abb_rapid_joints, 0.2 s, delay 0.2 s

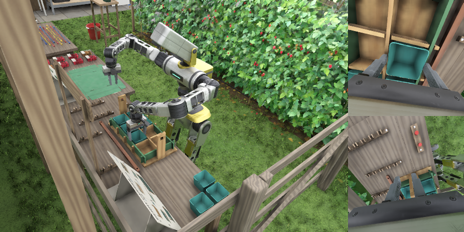R joints 132 76 -121 116 -77 95 -40, 360 -347 243, 0 0 -100, -98 21 0, 28. L joints 96 16 -113 94 94 -69 -15, 423 29 79, 0 0 -100, 100 -4 0, 90. Torso joints 467. Base. Camera 993 1016 1105, -52 -60 -61, -78 63 4
T_ROB_R: MoveAbsJ [132.1,76.3,-121.1,116.0,-77.1,95.0,-40.5], vmax, fine, tool0;
T_ROB_R: g_MoveTo 27.7;
T_ROB_L: MoveAbsJ [95.8,15.8,-112.8,94.3,94.1,-68.6,-15.3], vmax, fine, tool0;
T_ROB_L: g_MoveTo 89.7;
Set_torso [466.8];
Set_base [0.0,0.0,0.0];

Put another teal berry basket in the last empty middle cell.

T_ROB_R: MoveAbsJ [132.2,76.3,-121.0,116.0,-77.1,95.0,-40.4], vmax, fine, tool0;
T_ROB_L: MoveAbsJ [103.6,20.9,-108.7,99.7,100.4,-74.6,-16.7], vmax, fine, tool0;
T_ROB_L: g_MoveTo 94.7;
